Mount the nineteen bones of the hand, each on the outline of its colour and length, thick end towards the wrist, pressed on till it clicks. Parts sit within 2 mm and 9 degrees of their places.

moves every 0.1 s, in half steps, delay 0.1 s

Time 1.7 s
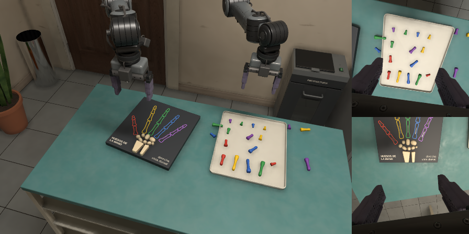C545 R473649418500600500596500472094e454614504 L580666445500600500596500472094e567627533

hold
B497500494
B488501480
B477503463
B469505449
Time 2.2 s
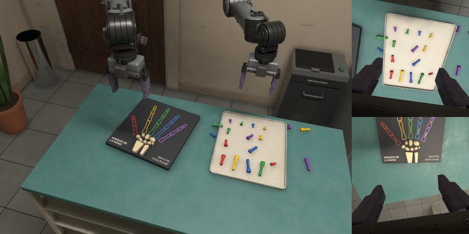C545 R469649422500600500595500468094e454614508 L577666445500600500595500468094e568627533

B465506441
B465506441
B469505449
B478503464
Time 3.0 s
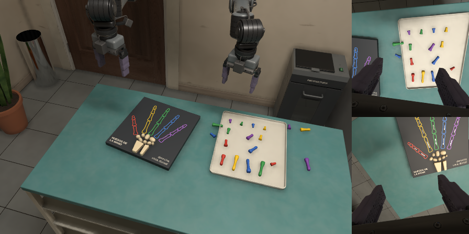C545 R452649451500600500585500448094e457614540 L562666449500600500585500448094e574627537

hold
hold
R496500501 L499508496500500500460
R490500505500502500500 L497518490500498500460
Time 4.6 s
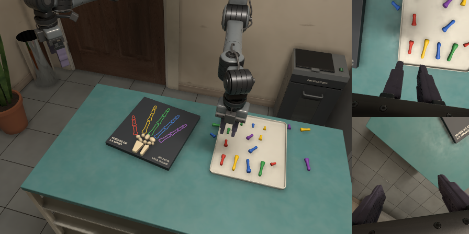C545 R399649469501600500557500418094e439616547 L550683408500600500594500467026e561625498

R425500527500518500500 L499500496
R444500521500512500500
R466500512500508500500
R483500505
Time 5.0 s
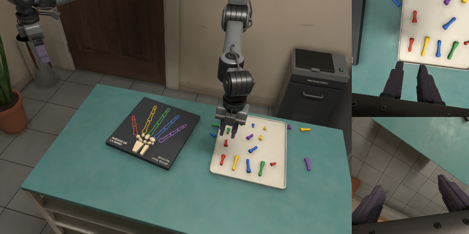C545 R384649475501600500546499411094e433615548 L549683407500600500595500467026e561624495

hold
hold
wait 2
R500502500
R500508500e499508502 L500508500e500508500
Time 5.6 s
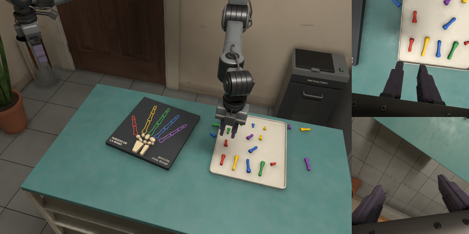C545 R383649475500600500546500411094e432614548 L549683407500600500595500467026e561625496

R500520500e499522502 L500520500e500520500
R502534501e500534500 L499534502e500534500
R502546501e502542501 L500544500e497540501
R500550500e502542501 L500550500e497542501
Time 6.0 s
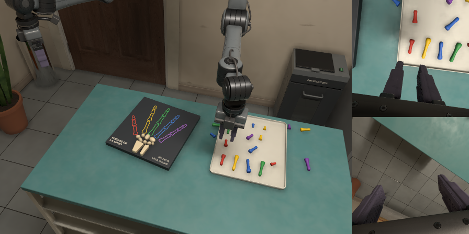C545 R383655475500600500546500411094e432618548 L549689407500600500595500467026e561629496

R500548500e502542501 L500548500e498540499
R500542500e500540500 L498542499e500540500
R500538500e500540500 L500538500e500540500
R500536500e500540500 L502538501e500540500
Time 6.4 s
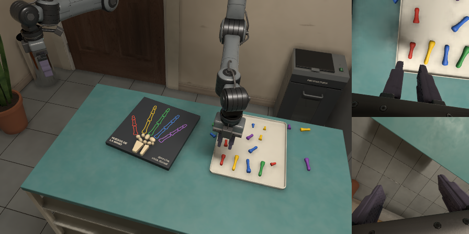C545 R383666475500600500546500411094e432628548 L549700407500600500595500467026e560638496

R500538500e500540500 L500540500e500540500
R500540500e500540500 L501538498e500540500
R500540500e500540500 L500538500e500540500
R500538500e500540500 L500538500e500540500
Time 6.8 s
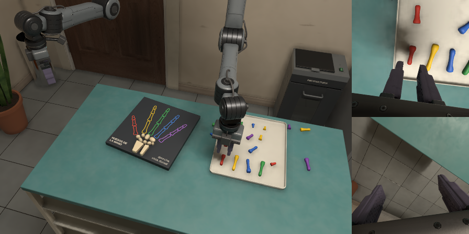C545 R383674475500600500546500411094e432637548 L549708407500600500595500467026e560647496

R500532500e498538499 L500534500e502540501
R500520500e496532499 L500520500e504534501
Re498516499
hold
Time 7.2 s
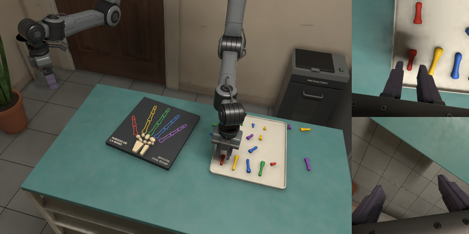C545 R383680475500600500546500411094e432645548 L549714407500600500595500467026e561655496

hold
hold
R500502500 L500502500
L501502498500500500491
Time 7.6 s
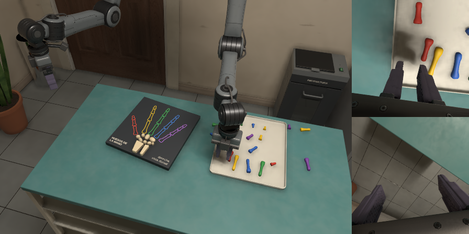C545 R383680475500600500546500411094e432645548 L549714407500600500595500467026e561656496

L503502497
L511500493
L525500483500502500500
L534500474500504500500
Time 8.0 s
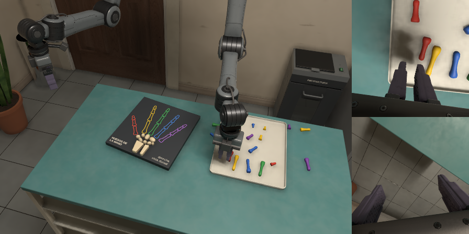C545 R383680475500600500546500411094e432645548 L551714406500600500594500467017e561656495

L537502473500504500500
L534504476
L522508484500502500500
L511508491
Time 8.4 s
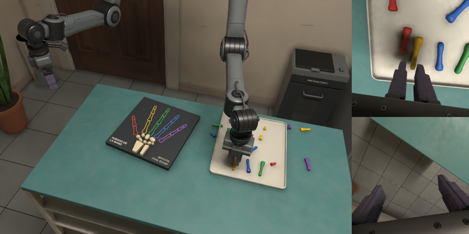C545 R383680475500600500546500411094e432645548 L559715400500600500594500465017e562654490

L503506497
hold
L500502500
hold
hold
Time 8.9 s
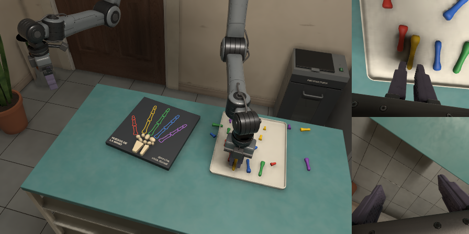C545 R383680475500600500546500411094e432645548 L560716399500600500593500465017e562653489

L502508505
L503518510
L502526511
L502526507
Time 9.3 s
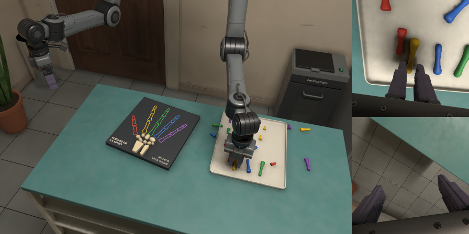C545 R383680475500600500546500411094e432645548 L560719401500600500593500465017e562654490

L501520503
L500512500
hold
L498502499
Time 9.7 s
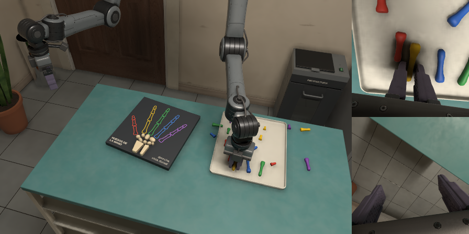C545 R383680475500600500546500411094e432645548 L560723401500600501594500465017e562654490

L500500500498500499482
L500500500
hold
hold
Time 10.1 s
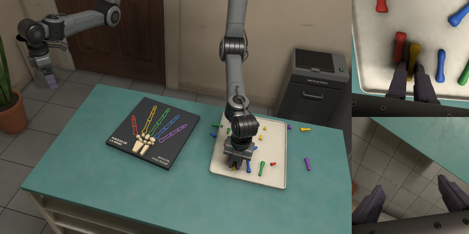C545 R383680475500600500546500411094e432645548 L560723401500600500594500465017e562654491

hold
hold
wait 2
L500492500
L500482500
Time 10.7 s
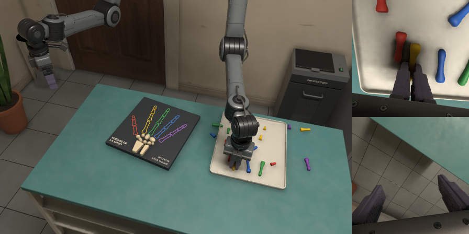C545 R383680475500600500546500411094e432645548 L560723401500600500594500465010e562654491

L500470500
L499460502502502501500
L492458506502510501500
L481460512500522500500
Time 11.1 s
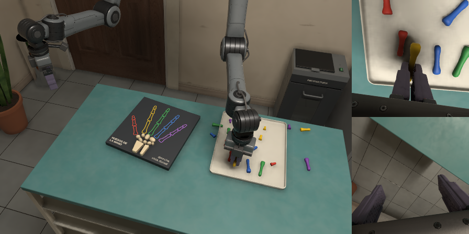C545 R383680475500600500546500411094e432645548 L560715402500600500593500463010e563654491

L462470523500538500500
L446480532500554500500
L435492541500568500500
L427498545500578500500
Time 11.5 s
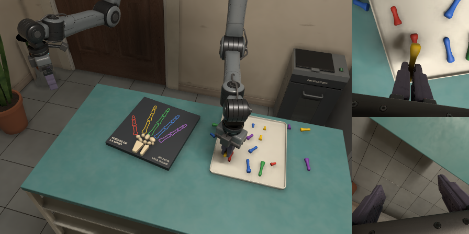C545 R383680475500600500546500411094e432645548 L550709407500600500575499434010e563656496

L422500547502582501500
L422500547502582501500
L422500547500582500500
L422500549499582502500
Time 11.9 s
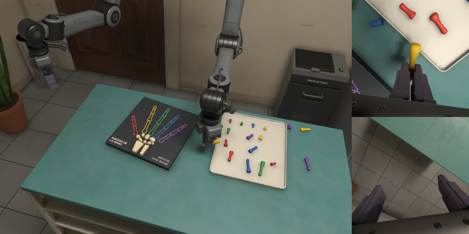C545 R383680475500600500546500411094e432645548 L533709418501600500521500402010e559658503

L422502549502580501500
L422500547502580501500
L423500545500582500500
L424500548500582500500
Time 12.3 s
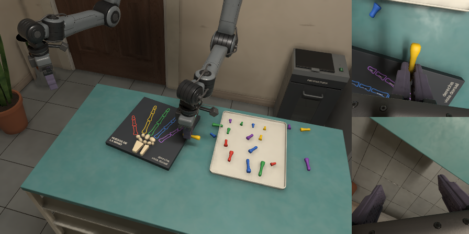C545 R383680475500600500546500411094e432645548 L515709428500600500459500409010e555658508

L423500550502582501500
L422500547501580503500
L420500546499580502500
L422500547500582500500
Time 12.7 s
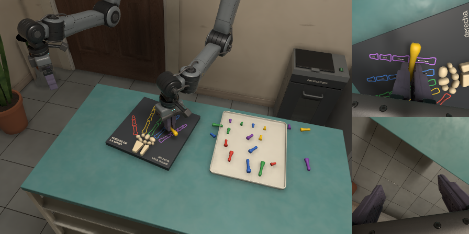C545 R383680475500600500546500411094e432645548 L498709439500600500413500451010e551658510

L427500545500578500500
L431502542502572501500
L443508535502560501500
L457514525500544500500
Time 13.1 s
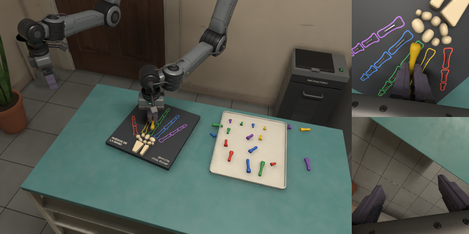C545 R383680475500600500546500411094e432645548 L482710449500600500400500508010e545656508

L476518515500526500500
L489518507500512500500
L497514503
L500508500
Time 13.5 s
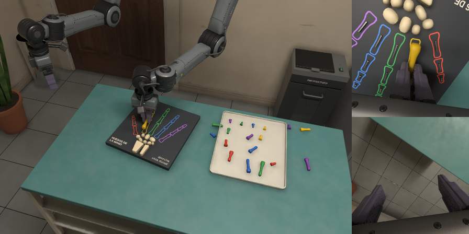C545 R383680475500600500546500411094e432645548 L477713452501600500403501526010e543655505

hold
hold
hold
L500506500
L499512497
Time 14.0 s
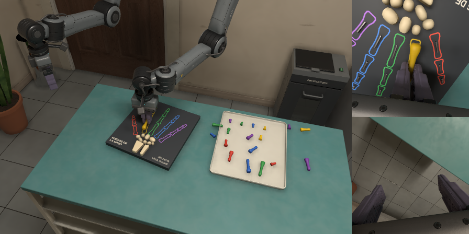C545 R383680475500600500546500411094e432645548 L477714451500600500403500526010e544655504

L499514497
L501512498
L501510498
L500508500
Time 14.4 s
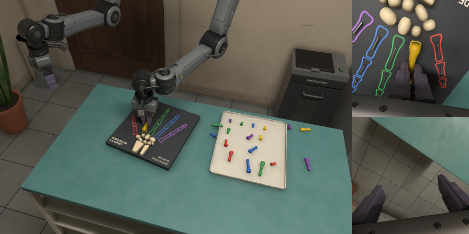C545 R383680475500600500546500411094e432645548 L477717451501600500403501525010e545655502

L500508500
L500508500
hold
hold
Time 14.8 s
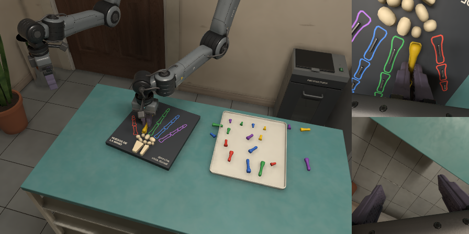C545 R383680475500600500546500411094e432645548 L477718451500600500403500525010e545655501

L503510503
L505516504
L506520506502500501500
L508524507e511504504
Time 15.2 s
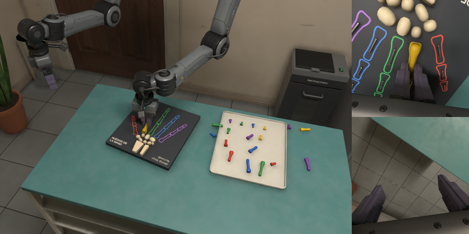C545 R383680475500600500546500411094e432645548 L477719451500600500403500526010e546655501

L508526507
hold
L505516504
L502506501501500498510
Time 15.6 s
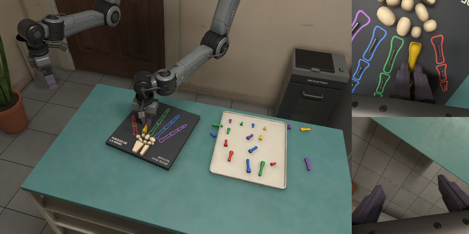C545 R383680475500600500546499411094e432645548 L477719451499600500403499525010e546655503

L500502500501500498508
hold
hold
hold
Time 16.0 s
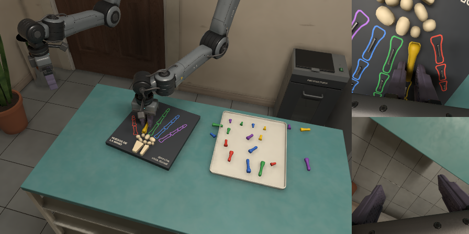C545 R383680475500600500546500411094e432645548 L477719451500600500403500525018e545655502

hold
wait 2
L503494499
L503486499
L500474500
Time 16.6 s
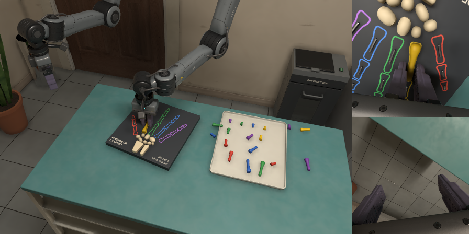C545 R383680475500600500546500411094e432645548 L477718451500600500403500525018e545655502

L500464500500498500509
L508466496500490500500
L518472491500480500500
L536482483500462500500
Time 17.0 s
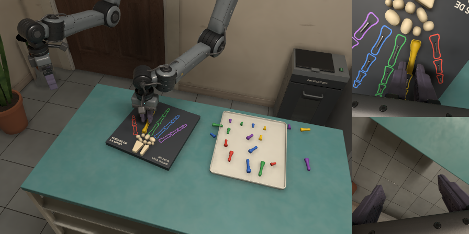C545 R383680475500600500546500411094e432645548 L478711451500600500402500522020e543656506

L552492473500446500500
L564498467500432500500
L572500464498422499500
L574500462499420497500
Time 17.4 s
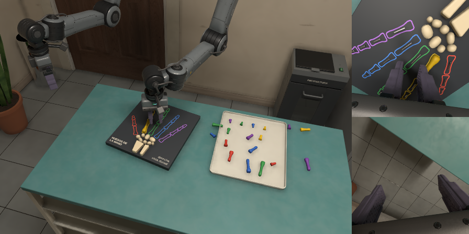C545 R383680475500600500546500411094e432645548 L488709445499600500402499483027e546657510

L574500462501420498500
L575500460500418500500
L577502461500418500500
L576500463500420500500
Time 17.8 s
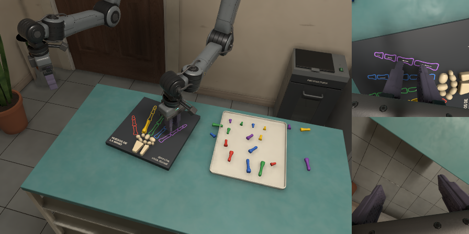C545 R383680475500600500546500411094e432645548 L505709437500600500431500428027e553659512

L574500462498420499500
L574500462498418499500
L574500462501418498500
L574500462501418498500
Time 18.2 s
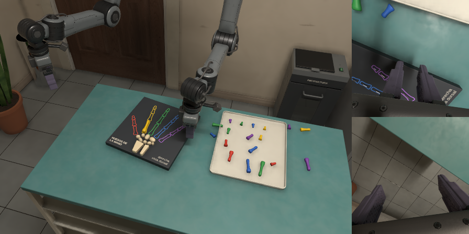C545 R383680475500600500546500411094e432645548 L522709429500600500487500401027e558659512

L575500460500420500500
L577500461500420500500
L574500462500420500500
L570502463500422500500
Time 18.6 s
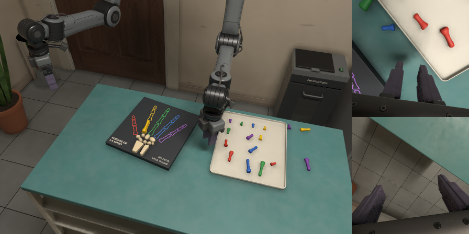C545 R383680475500600500546500411094e432645548 L539709420500600500549500413027e561659508

L567506466501426498500
L556516473501440498500
L541522478498456499500
L523526489498474499500
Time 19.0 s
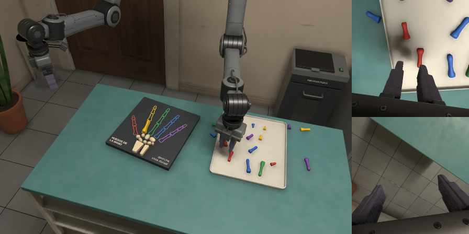C545 R383680475500600500546499411094e432645548 L554711413500600501587501452027e563658502

L510524495500488500500
L503516499
L501508498
hold
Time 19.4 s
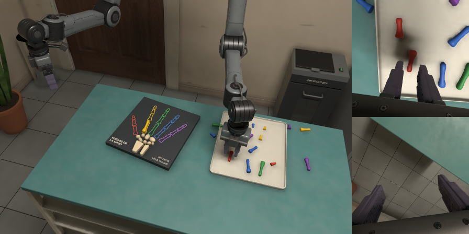C545 R383680475500600500546500411094e432645548 L557715411499600500593501464027e563657501

hold
hold
L500508500
L500518500501498498500
